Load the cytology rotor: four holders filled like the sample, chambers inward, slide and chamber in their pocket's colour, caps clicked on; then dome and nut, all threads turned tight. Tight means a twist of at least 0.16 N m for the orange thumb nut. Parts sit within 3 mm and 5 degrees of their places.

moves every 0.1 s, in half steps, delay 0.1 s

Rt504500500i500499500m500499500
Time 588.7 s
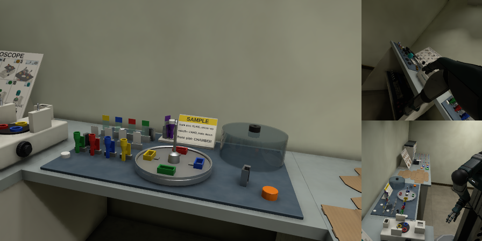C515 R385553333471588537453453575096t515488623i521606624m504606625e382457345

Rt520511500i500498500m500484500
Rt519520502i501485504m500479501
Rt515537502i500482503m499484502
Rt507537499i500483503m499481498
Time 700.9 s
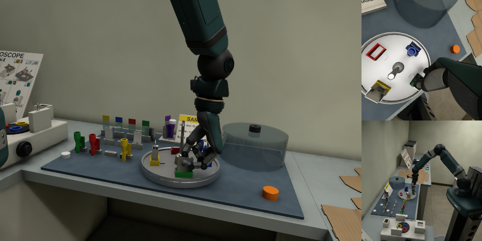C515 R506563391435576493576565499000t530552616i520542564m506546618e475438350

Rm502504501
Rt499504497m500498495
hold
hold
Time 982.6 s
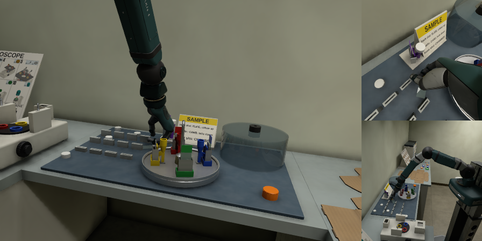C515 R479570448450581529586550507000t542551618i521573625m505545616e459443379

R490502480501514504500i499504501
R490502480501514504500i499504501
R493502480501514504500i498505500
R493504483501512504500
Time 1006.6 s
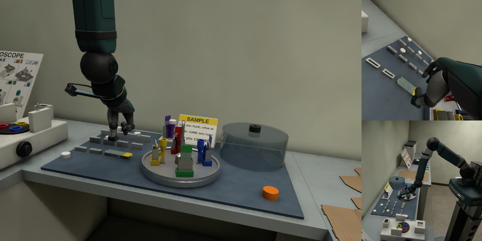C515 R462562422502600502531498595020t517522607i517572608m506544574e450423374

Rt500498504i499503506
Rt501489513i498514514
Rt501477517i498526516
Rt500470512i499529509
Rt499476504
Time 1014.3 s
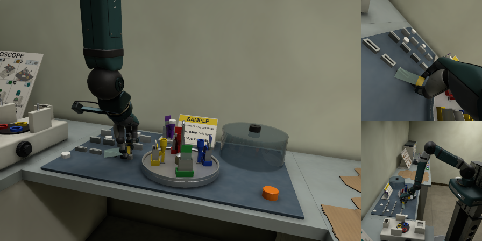C515 R466570421507600498526500597002t515535623i516559624m506544566e454431377

hold
R500500500t499500502i499501502m500500508
Rt499501501i499500501
Rt500502501i500498501
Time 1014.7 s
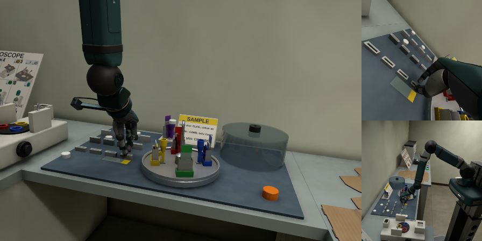C515 R466569421507600498525500597000t515536624i516559624m507543568e453430377

Rt500505500i501495500
hold
Rt500505500i501495500
Ri500495500
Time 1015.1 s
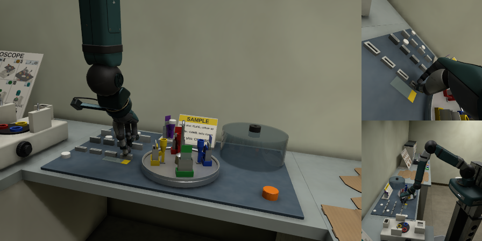C515 R466569421507600498525500597000t515540624i516556626m506544574e453430377

Rt500503499i500497499
Rt501506498i501494498m500500497
Rt500507498i501493498
Rt500505499i500497499m500500497
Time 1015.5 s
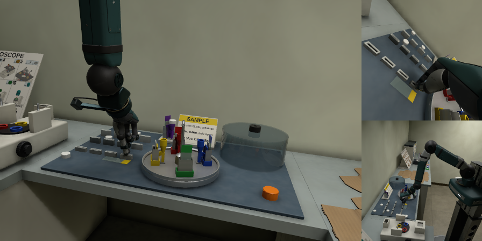C515 R466569421507600498525500597000t515541625i517552626m507544574e453430377

Rt500504499i500499499
Rt501505498i501497499
Rt500504499i500499500
Rt500502499i500501500m500500502
Rt500503499i500499500
Rt501505498i501497499m500500501
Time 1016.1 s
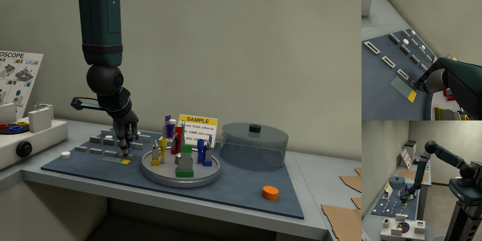C515 R466569421507600498525500597000t515540625i517552626m507544572e453430377

Rm500500499
Rt501506498i501496498m500500498
Rm500500497
hold
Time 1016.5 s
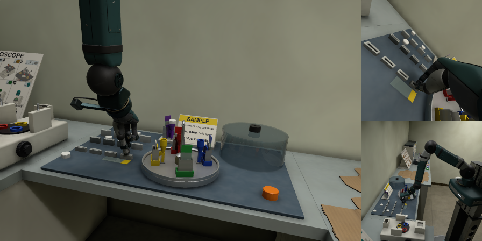C515 R466569421507600498525500597000t515541624i517552626m507544571e453430377

Rm500500498
R500496500t500504499
R500480500m500500499
R500462500
R500452500t500504498i500496499
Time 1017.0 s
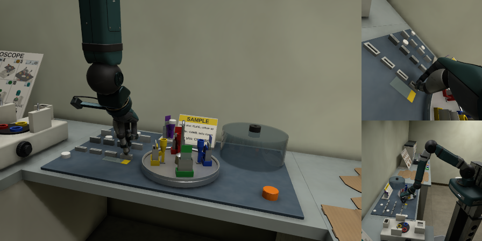C515 R466567421507600498525500597000t515542624i517553625m507544569e453428376

R499454498
R500470500i501496499
Rt500503499
hold
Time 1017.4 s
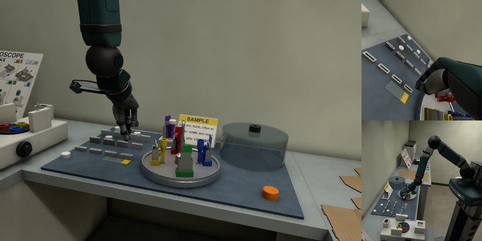C515 R466559421507600499525500597000t515542624i517553626m507544568e451420372

hold
Rt500502499i500499500
Rt500490502i498514503m500500501
Rt499470504i498529503m500500503
Rt500457502i498548498m500500505
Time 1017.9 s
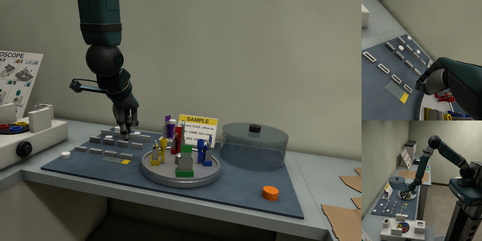C515 R466559421507600498525500597000t514540624i517555627m507544568e451420372

Rt501456497m500500505
Ri500523496
Rt501483496i501511497
Rt500493498i500505498
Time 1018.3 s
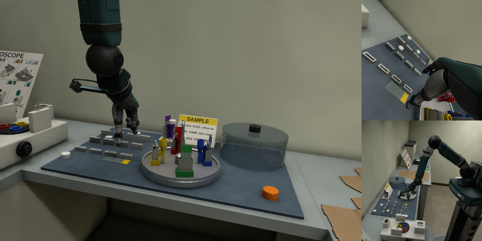C515 R466559421507600498525500597063t515494625i515601625m507544574e451420372

hold
R497502500t500510501i500495501
R491514494501502502500t500512502i500487501
R483530487502504503500t500514501
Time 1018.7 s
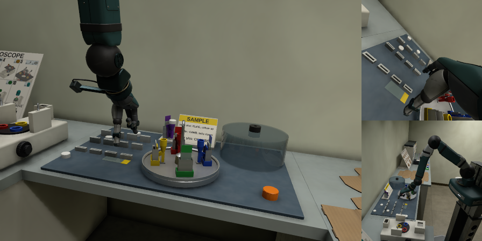C515 R466559421507600498525500597069t515489623i515601625m507544574e451420372

R479538485504506505500t500511497
R477540485503506508500t500511491i500493490
R477538485503506508500t501513483i500490484
R479534488504504505500t500510485i500489483
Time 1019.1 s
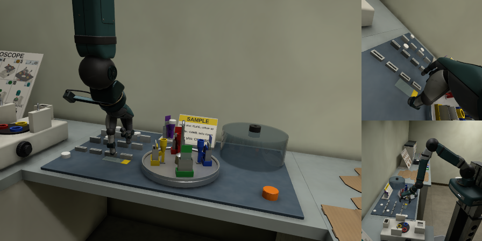C515 R462566418503600500529499596045t515506622i516588624m507544574e451426376

R487520492t501511490i501491490
Rt500504498i500500501
Rt500508498i501493499m500500498
R500500500t500504499i500498499m499500500
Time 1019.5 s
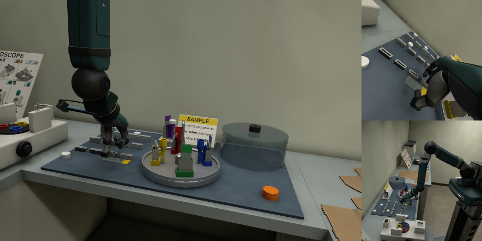C515 R459571416501600502530498595026t517519607i516576609m507544574e450431378

Ri500499497
Ri500498499m500500501
Rt501504498i502490496m500500499
Rt500497500i500497500m501500500
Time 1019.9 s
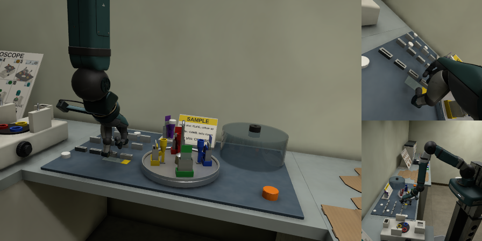C515 R459571416501600502530498595021t516523606i516574608m506544574e450431378

Rt500502499i500496499
Rt500498501i499504502m500500501
hold
hold
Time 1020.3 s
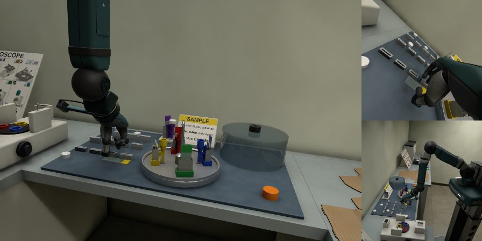C515 R459571416501600502530498595018t517524606i517569607m506544574e450431378

Ri500501500
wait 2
R500500500486500505500
R499498498471500511500
R500494500458500513500
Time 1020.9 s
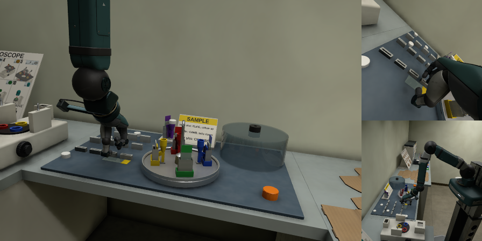C515 R459571416500600500530499595020t517523606i517571608m506544574e450430378

R500494500450500516500
R501492502446500517500
R501494502446500517500
R501496502452500515500
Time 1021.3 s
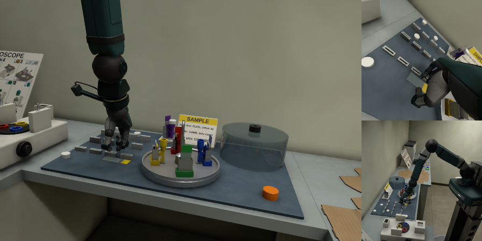C515 R458569415489593465528537588020t517523606i517571608m506544574e450427377

R501500502459500512500
R500508500474500509500
R500518500488500504500
R499514498
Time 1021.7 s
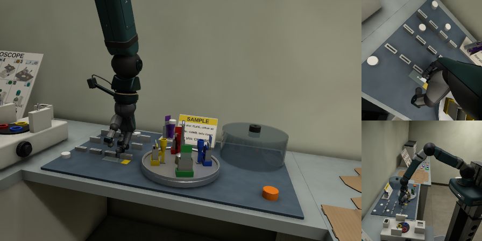C515 R458569414481578440524563574020t517523606i517571608m506544574e451434379

hold
hold
hold
hold
hold
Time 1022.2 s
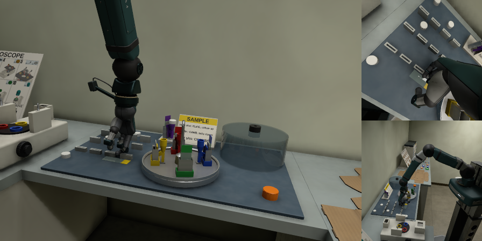C515 R458571414481577439523564573020t517523606i517571607m506544574e451436380

hold
R500496497504502499500
R500492497512502496500
R500494497529500492500i499500500
R500498497546500484500
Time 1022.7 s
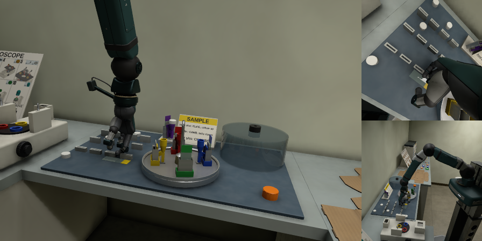C515 R458570414481578441524562574020t517523606i517572608m506544574e451434379

R500504497556500482500
R500510500560500481500
R500516500556500482500
R499518498548500485500
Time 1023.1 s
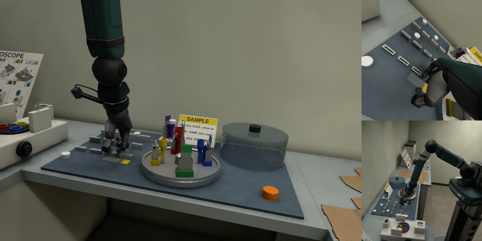C515 R458572415492597476530526592020t517523606i517571608m506544574e450429377

R500522497532500489500
R499522498
R500516500504500499500
Ri500500501
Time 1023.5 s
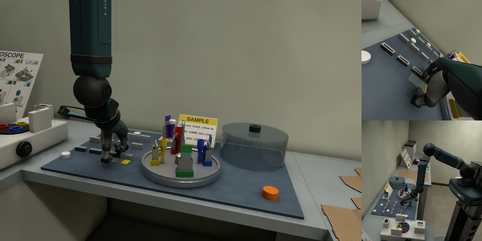C515 R458575416500600499530501595019t517523606i517571607m506544574e451435380

hold
hold
hold
Ri500501500
hold
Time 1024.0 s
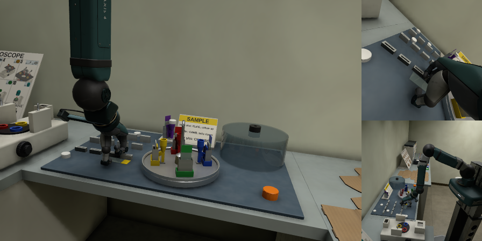C515 R458577416500600500531500595019t517523606i517571608m506544574e451436380

Ri499501500
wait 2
R500500497
R498500494
R497502490
R498502487
R497500485
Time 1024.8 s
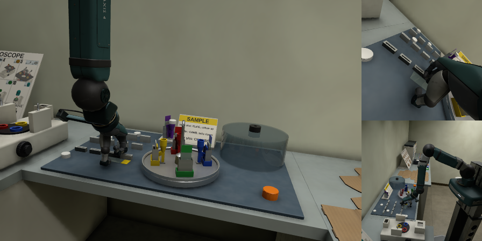C515 R458577415500600500531500595020t517523606i517572608m506544574e451436380

R497500485i500498500
R497502482503502500500i500496500
R499502481
R500502483i500496500
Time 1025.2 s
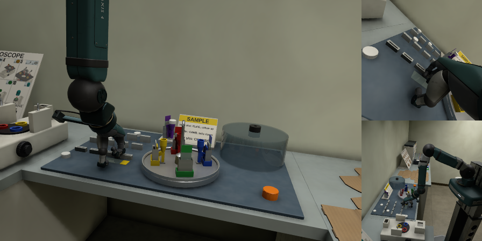C515 R457577412500600501531499595021t517522607i517574608m506544574e451436380

R499502486i500496499
R499502488
hold
R502500499500500500500i499500500
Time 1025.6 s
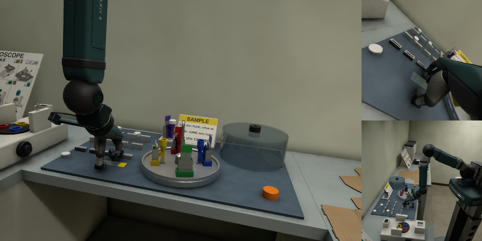C515 R457577409500600501531499595019t517522607i517570608m506544574e451436380

Ri500501500
Ri500502500
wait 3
R504498502
R506498505500502500500
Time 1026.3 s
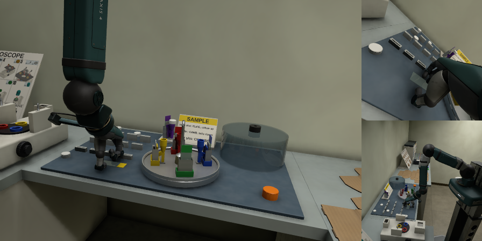C515 R457577409500600501531499595020t517523606i517571607m506544574e451436380

R511498505
R515500504502504499500
R515500504i498503501
R514502502
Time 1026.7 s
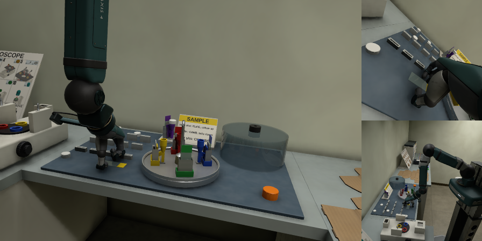C515 R458576410501600501532498595018t517523607i518568606m506544574e452436380

R510502503i498506502
Ri498506502
R505502504i498507502
Ri498508502
